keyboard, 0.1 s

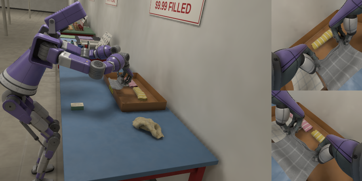R -23 579 1583, -30 95 -3, 81 27 52, 1, tips 16 37 125, 22 54 126, 4 52 126, -13 48 121. L -68 578 1715, -25 95 -16, -96 -27 -8, 1, tips 16 -40 123, 22 -56 125, 4 -57 125, -13 -51 122. Base. Camera 694, 5 37 93, 99 -12 0

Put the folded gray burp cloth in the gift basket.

R> d3 f12 w1 x1 thumb 0 -1 1 middle 0 1 1 L> d3 f12 x1
